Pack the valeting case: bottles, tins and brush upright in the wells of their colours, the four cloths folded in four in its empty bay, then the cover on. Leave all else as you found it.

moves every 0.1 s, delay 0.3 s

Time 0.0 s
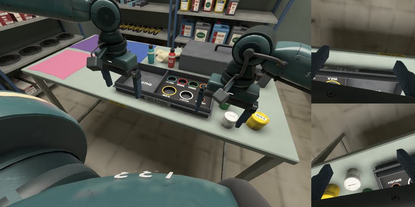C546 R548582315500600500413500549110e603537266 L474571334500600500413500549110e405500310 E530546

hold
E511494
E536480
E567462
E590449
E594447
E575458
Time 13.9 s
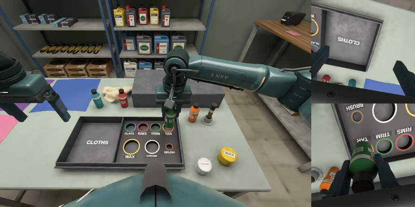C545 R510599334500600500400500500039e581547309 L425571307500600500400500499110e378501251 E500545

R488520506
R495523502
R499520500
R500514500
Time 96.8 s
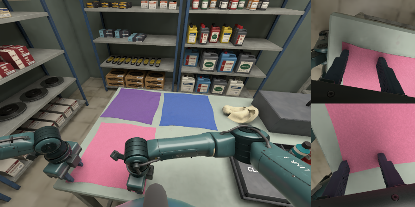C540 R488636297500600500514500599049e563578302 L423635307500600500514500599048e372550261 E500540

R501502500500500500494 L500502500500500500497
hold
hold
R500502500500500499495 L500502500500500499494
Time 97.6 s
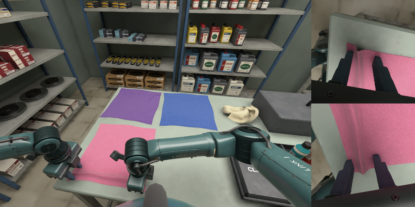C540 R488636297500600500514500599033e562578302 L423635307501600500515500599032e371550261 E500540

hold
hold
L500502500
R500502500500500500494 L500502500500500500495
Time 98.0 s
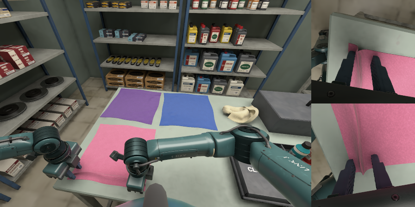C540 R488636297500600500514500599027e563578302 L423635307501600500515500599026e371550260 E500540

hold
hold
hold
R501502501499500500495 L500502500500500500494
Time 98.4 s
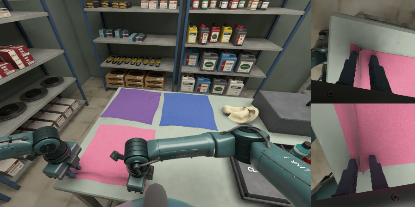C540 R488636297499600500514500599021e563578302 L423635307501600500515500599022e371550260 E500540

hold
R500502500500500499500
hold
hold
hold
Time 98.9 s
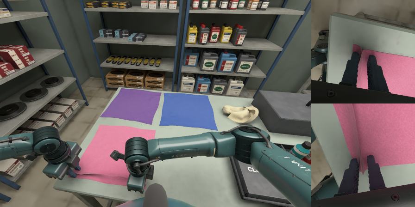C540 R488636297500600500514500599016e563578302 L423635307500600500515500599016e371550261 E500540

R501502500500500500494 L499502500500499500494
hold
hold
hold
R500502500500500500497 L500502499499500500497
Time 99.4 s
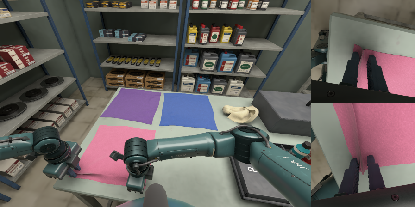C540 R488636297500600500514500599011e563578302 L423635307500600500514500599011e371550260 E500540

L500502499499500500497
hold
hold
R501502500500500500497 L499502500500500500497
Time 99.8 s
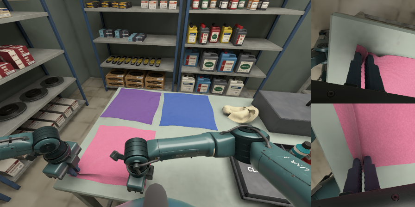C540 R488636297500600500514500599006e563578302 L423635307501600500514500599006e371550261 E500540

hold
hold
L500502500
hold
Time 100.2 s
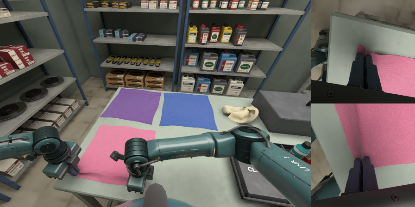C540 R488636297499600500514500599002e563578302 L423635307501600500514500599003e371550260 E500540

R500502501500500499504
hold
hold
hold
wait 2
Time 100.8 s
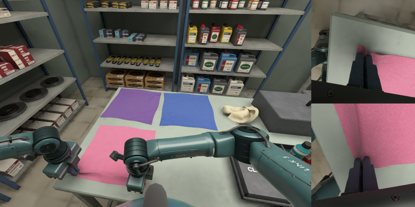C540 R488636297500600500514500599003e562578302 L423635307501600500514500599003e371550261 E500540

R501495504499500500500 L500495504499500501500
R502487508497500500500 L501487508498500501500
R502478513496500501500 L502478513497500501500
R503473517496500501500 L502473517496500501500
R504472522496500500500 L503473522496500501500e507491518
R504475526496500500500 L503476525496500501500
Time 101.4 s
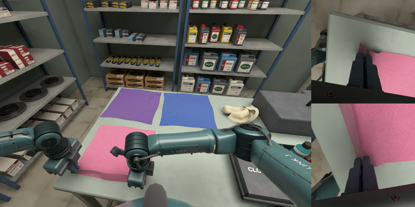C540 R488631300499600497514503599002e564575303 L423629309500600497514503599003e372549262 E500540

R504480528496500501500 L504480528496500501500
R504484531496500501500 L504484530496500501500
R504489533496500500500 L504488533496500501500
R504494534496500500500 L504493534496500501500
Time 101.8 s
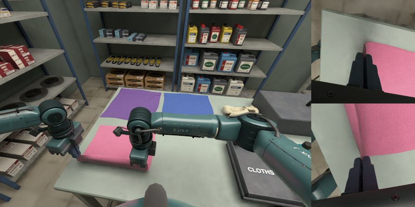C540 R490620311498600491514509599002e565569306 L425619320499600491514509599003e376546271 E500540

R505500534496500501500 L504500534496500501500
R505505534496500501500 L504506533496500501500
R505512532496500501500 L504513531496500501500
R504517530496500500500 L504518529496500501500e528507525
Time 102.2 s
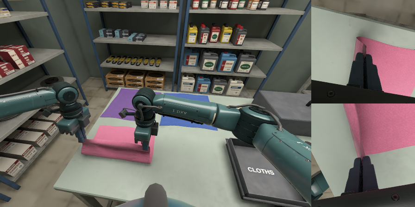C540 R492617326498599484514516598002e563565308 L427615334498599484514516598003e384546283 E500540

R504523526496500500500 L503523526496500502500
R503525521496500501500 L502524521497500502500
R502522515497500501500 L501522514497500501500
R501516510498500500500 L500516509
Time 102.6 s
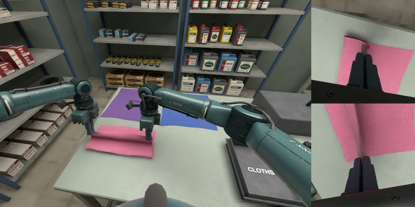C540 R493624339497597477514523596002e556565308 L428622347497597478514523596003e397550295 E500540

R500509505 L500508505
hold
L500500500
hold
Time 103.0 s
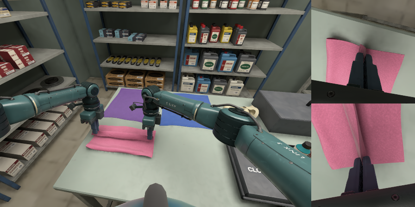C540 R494631343496596474514526595002e550567307 L429629351496597475514526596003e404554299 E500540

L500500500499500500500
R501500500500500500510 L500501500499500500510
R501501503500500500505 L500502502500500500504
R501501506500500500511 L500503505500500500507
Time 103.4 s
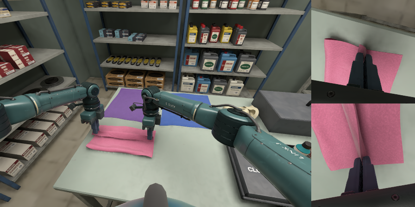C540 R494631343496597474514526596002e550567307 L429629352496597475514526596003e404554299 E500540

R500501507 L501502507
R501500507500500500518 L501501507499500500519
R501500506 L501500506
R500499506500500500514 L501500506500499500514
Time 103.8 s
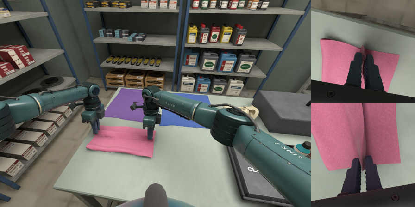C540 R494632345497597474514526596015e548566307 L429630353496597474514526596015e407555300 E500540

R500500506 L501500506
R501500506500500500513 L501499507500500500514
R501500506 L501499507
R501499507500500500513 L501499507500500500513
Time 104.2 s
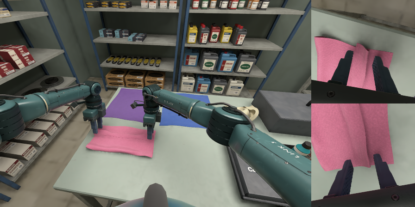C540 R495631348496596474514526596038e545565307 L429630356497596474513527596038e410556302 E500540

R501499507 L501500506
R501500505 L501500505
R501500503 L500500504
hold
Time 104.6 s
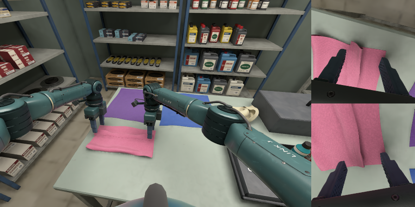C540 R495631351496596474514526595060e542563307 L430630359497596473513527595060e414556304 E500540

L500500500
hold
R500499500 L500499500
R500494500 L500493500
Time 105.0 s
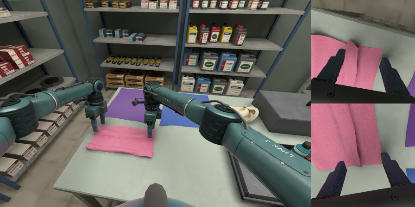C540 R495631352496596474514526596060e541563307 L430630360497596473513527595060e415557304 E500540

R500488498501500500497 L500488498501500500497
R499489490504500500500 L499490490504500500500
R498494481507500499500 L499494481507500499500e461489483
R497498473509500499496 L499497475509500498497e456488476
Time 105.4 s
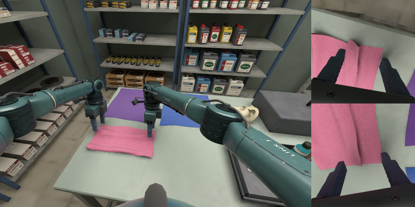C540 R495629351496597475514526596058e543562307 L430627360497597474513526596057e413555304 E500540

R496499466511500499500 L499499467511501498500
R496501463511500499497e527511496 L499500464512501498497
R495502465511500499500 L500501468512501497500
R495505474509500499500 L501506476509500498500
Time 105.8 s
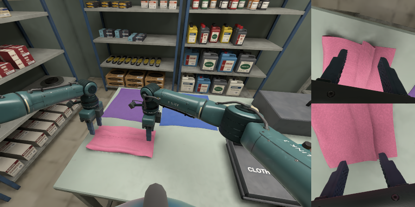C540 R494627341498599488514512598053e559565308 L429626349497599487514513598054e395551293 E500540

R497512485 L501512486504500499500
R499516493 L501515493
R500514498 L500514498
R500511499 L500511500
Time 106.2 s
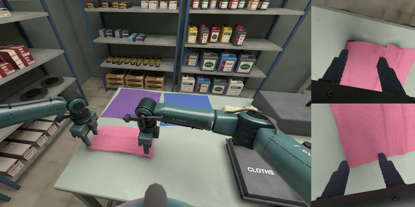C540 R492630329499600501514499599050e564569306 L429628339499600501514499599051e384550283 E500540

R500507500 L500508500
R499505500 L500506500
R499505500 L500505500
R500505500 L500504500
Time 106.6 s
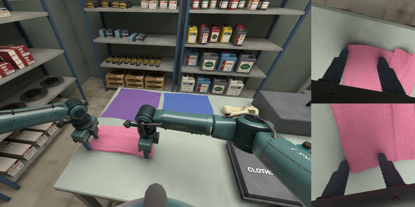C540 R493635329499600500514500599050e564572305 L429633338499600501514500599051e385553283 E500540

hold
hold
R500502500500500499493 L500502499500500500493
R501503500
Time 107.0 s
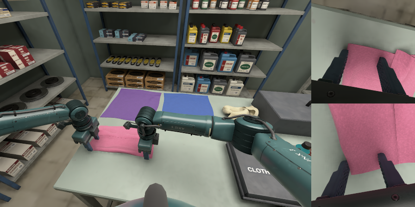C540 R492636329499600500514500599050e563572305 L429634339499600501514499599051e385553283 E500540

R501503500500500500493 L500503500
L500503500499500500494
hold
hold
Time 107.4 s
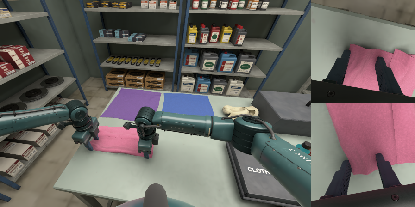C540 R492636329500600501514499599038e563572305 L429634339499600501514499599044e385553283 E500540

hold
R500503499499500500494 L499503499499501500494
hold
hold
hold
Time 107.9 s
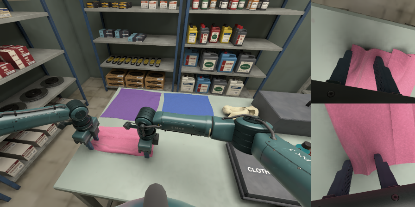C540 R492636329500600501514499599034e563572305 L429634339500600501514499599034e385553283 E500540

R500503500499500500494 L499503499500499500495
hold
R501503499 L499503499499500500500
hold
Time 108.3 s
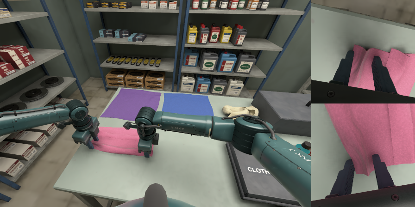C540 R492636329499600501514499599026e563572305 L429634339500600501514499599027e385553283 E500540

hold
hold
R500503499500500500495 L500503499499500500494
hold
hold
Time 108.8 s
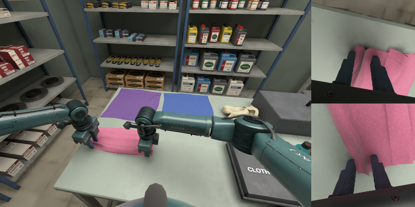C540 R492636329499600501514499599026e563572305 L429634339500600501514499599027e385553283 E500540

hold
R501503500499500499494 L499503499500500501494
hold
R501503500499500500500 L499503498499500500500
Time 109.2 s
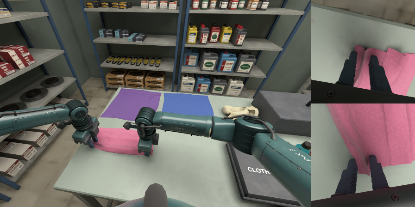C540 R492636329499600501514499599022e563572305 L429634339500600501514499599022e385553283 E500540

hold
R501503500500500500494 L499503499499500500494
hold
R501503500
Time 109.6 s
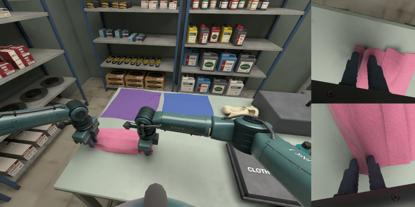C540 R492636329499600501514499599016e563572305 L429634339500600501514499599016e385553283 E500540

hold
R501503500499500500496 L500503499500500500496
hold
R501503500500500499497 L499503500
hold
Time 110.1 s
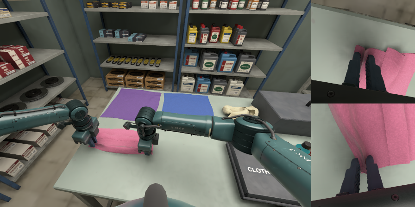C540 R492636329499600501514499599009e563572305 L429634339500600501514499599007e385553283 E500540

R501503500500500500503
hold
R501503500499500500497 L500503500499500500497
hold
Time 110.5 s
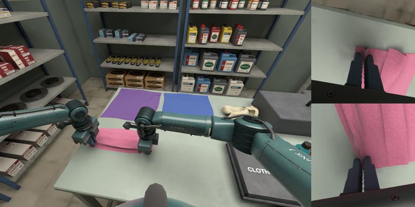C540 R492636329500600501514499599006e563572305 L429634338500600501514499599006e385553283 E500540

hold
hold
hold
R501503500500500499504 L499503500500500500504
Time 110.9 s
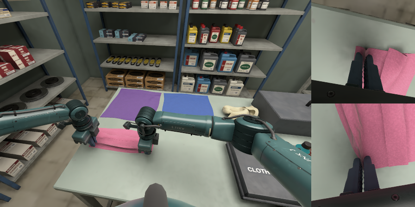C540 R492636329499600501514499599005e563572305 L429634339500600501514499599005e385553283 E500540

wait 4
R501497501 L499497501
R502490503 L500490503
R502483505 L501483505
R501478505 L501478505
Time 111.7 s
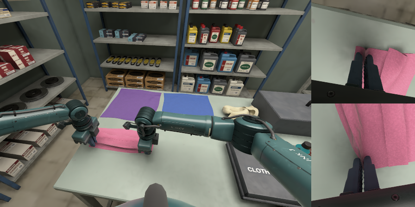C540 R492636329500600501513499599005e563572305 L429634338500600501514499599005e385553283 E500540

R501476505499501500500 L500476506500499501500
R501476505 L500476506
R501477505 L501476506
R501477506 L501477506e501488503
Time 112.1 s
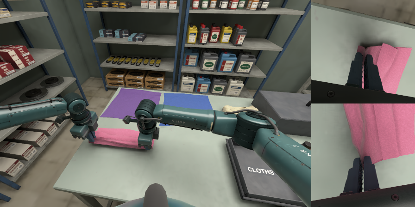C540 R493627331500600500514500599005e564567307 L429625341500600501514500599005e385550283 E500540

R501477506 L501477506
R501476506 L501477506
R501477505499500499500 L501477506
R501478505 L501478506499500500500
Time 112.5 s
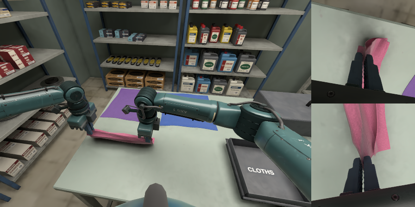C540 R493617334499600500514500599005e564562309 L430615343499600500514500599005e385545284 E500540

R501482504 L501481505
R501487503 L500487503
R500494501 L500494501
R500498501 L500498501
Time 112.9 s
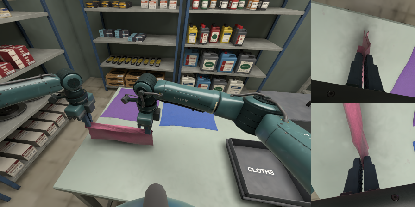C540 R493607336500600499514501599005e563557310 L430605345500600500514501599005e386542286 E500540

hold
hold
hold
hold
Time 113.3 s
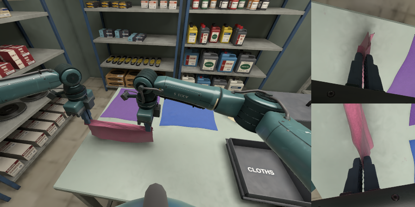C540 R493606336500600499514501599005e563557310 L430604346500600499514501599005e386542286 E500540

hold
hold
hold
hold
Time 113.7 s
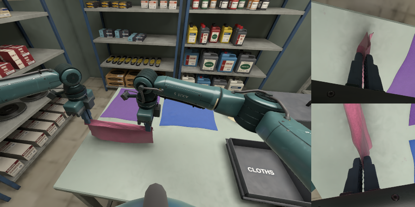C540 R494606336500600499514501599005e563557310 L430604346500600500514501599005e386542286 E500540

hold
hold
hold
hold
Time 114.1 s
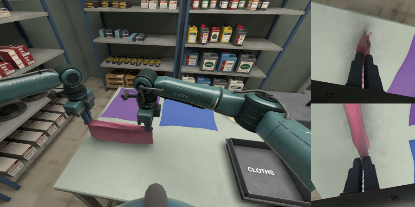C540 R494606336500600499514501599005e563557310 L430604346500600500514501599005e386542286 E500540

hold
hold
hold
hold
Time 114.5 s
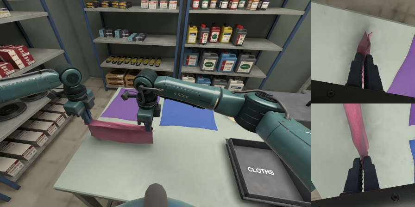C540 R494606336500600499514501599005e563557310 L430604346500600500514501599005e386542286 E500540

hold
hold
hold
hold
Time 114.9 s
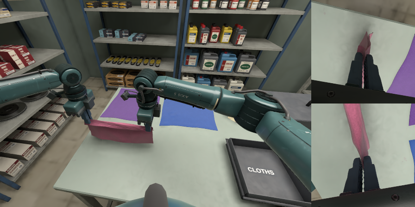C540 R494606336500600499514501599005e563557310 L430604346500600500514501599005e386542286 E500540

hold
hold
R502498501500498500500 L501499497501498500500
R504496503501496500500 L503498493501496500500
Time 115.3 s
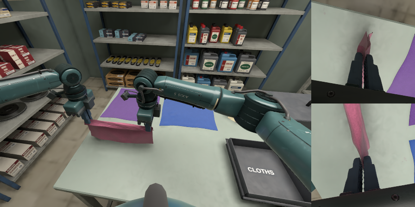C540 R494606336500600499514501599005e563557310 L430604346500600500514501599005e386542286 E500540

R507494505501494500500 L505496489501494500500
R509494506500491500500 L507494486500491500500
R510493507500489500500 L510492482500488499500
R512492508500487500500 L513492480500487499500
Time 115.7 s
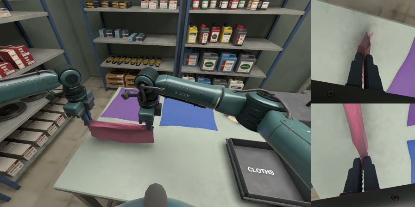C540 R495604337500600500509500600005e565555310 L432603343500600501509499600005e385542284 E500540

R512493509500486500500 L514494479500487500500
R510496510500486500500 L513496479499486500500e497496498
R506498511500486500500 L511498481499486500500e498496497
R503499512500486500500 L510499482500486499500e498498497
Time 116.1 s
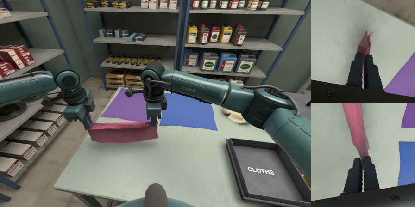C540 R500601341500600500490500600005e568553311 L437600335500600501490499600005e383541282 E500540

R501500512500486500500 L510500483500486499500
R501500512500486500500 L511499483500486500500
R501499512500486500500 L512500483500486500500
R500499511500486500500 L513500484500486500500
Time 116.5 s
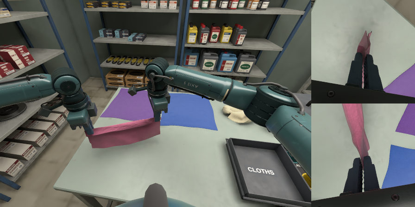C540 R502601346500600500470500595005e568552311 L441599327500600501469499595005e382540281 E500540

R499500510501486500500 L514500484500486499500
R499501511501486500500 L515500484500486499500
R499500511500486500500 L516500484500486500500
R498500510500486500500 L516500485499486500500
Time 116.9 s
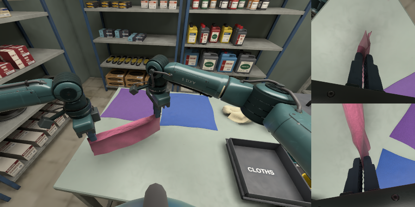C540 R502600351500600500450500587005e566550311 L447599320500600501450499587005e382540281 E500540

R497500509500486500500 L516501486499486499500
R497501508500486499500 L517501486500486499500
R496501508501486499500 L518500487500486500500e509498511
R496501508501486500500 L519500487500486500500e512497513
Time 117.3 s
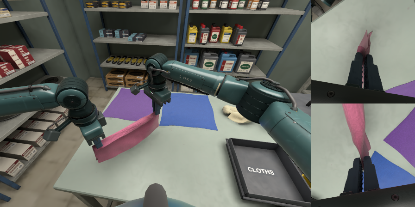C540 R501601355499600500433500575005e562549312 L454599313500600500433500575005e384541284 E500540

R496500507500486500500 L519500487500486500500e512499512
R495500506500487500500 L519501488500486499500e513500513
R494500505500487500500 L520501489499486499500
R493500505500486500500 L520501490499486500500
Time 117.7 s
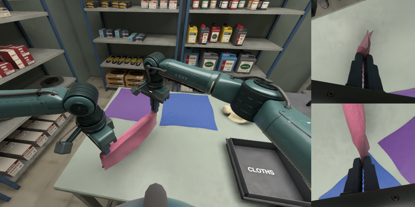C540 R499601359500600500419500559005e558548312 L462599307500600501419499559005e389540289 E500540

R493501505500486500500 L520501491500486500500
R492501504500486500500 L520500492500486500500
R491501503500486500500 L521500492500486499500
R491501503500486500500 L521501493500486499500
